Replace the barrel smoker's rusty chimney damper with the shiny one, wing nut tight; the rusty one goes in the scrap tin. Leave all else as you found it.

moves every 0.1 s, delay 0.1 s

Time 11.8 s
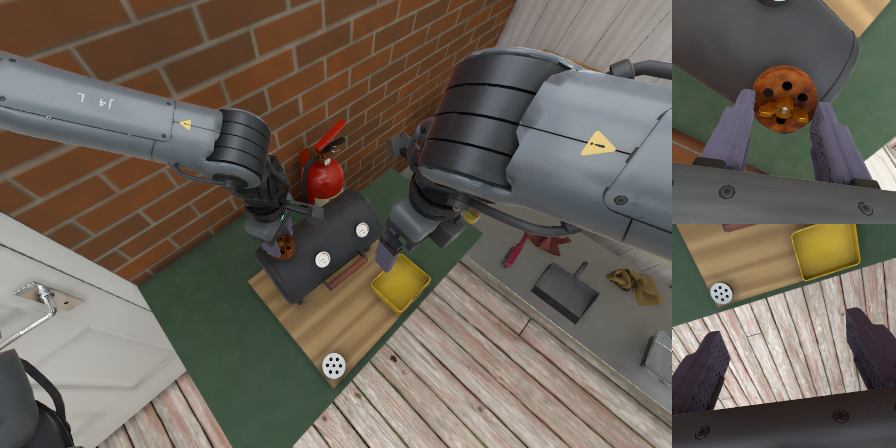C559 R529603301497600502580501560094e570513236 L470639321500600500436500423046e409530304

L500500500500554500500e501500500
L500500500500552500460e497506502
L500500500500541500460
L500500500500528500460
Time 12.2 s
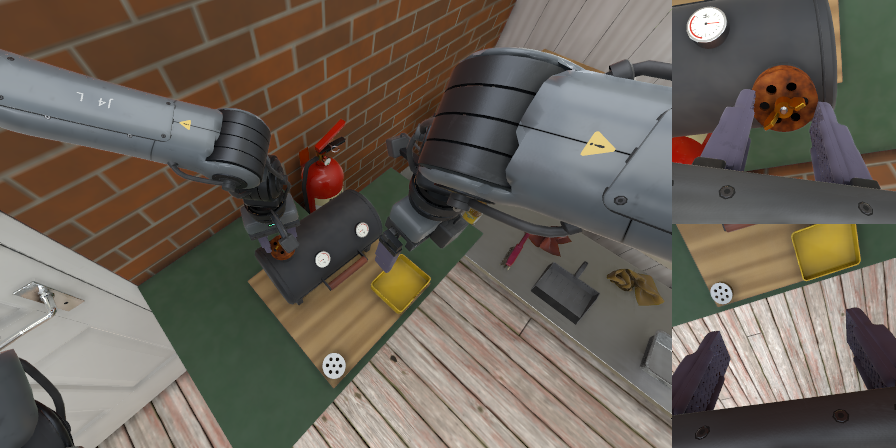C559 R529603301497600502580501560094e570513235 L470639321500600500403500476046e409529304

L500500500500515500500
hold
L500500500500500500468
hold
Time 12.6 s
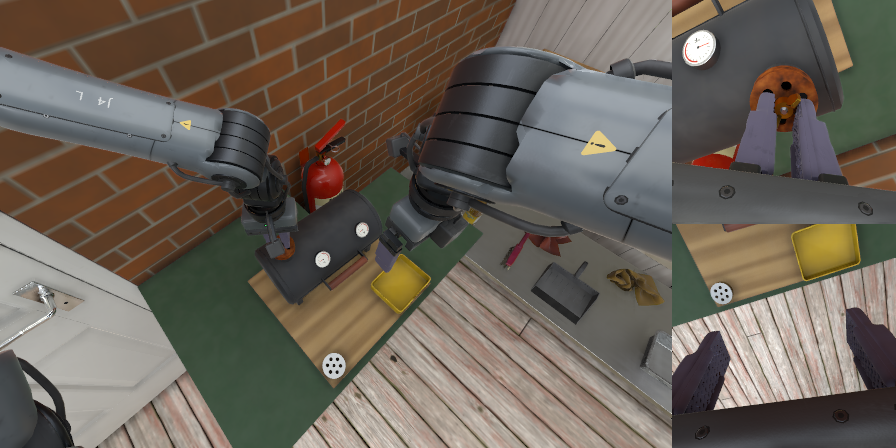C559 R529603301497600502580501560094e570513235 L470639321500600500401500490005e409528304

hold
hold
L500501500500486500500
L500501500500471500500e497507503
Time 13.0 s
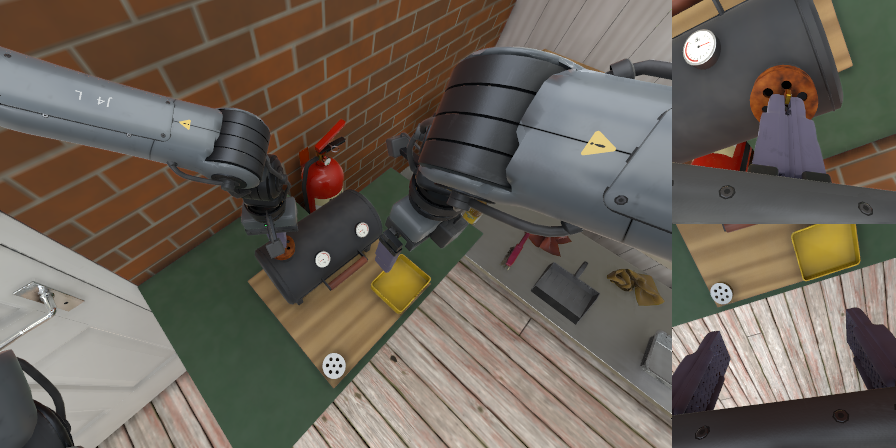C559 R529603301497600502580501560094e570513235 L470639321500600500402500481003e409529304

L500501500500459500500
L500501500500450500500
L500501500500447500500e495509504
L500501500500446500500
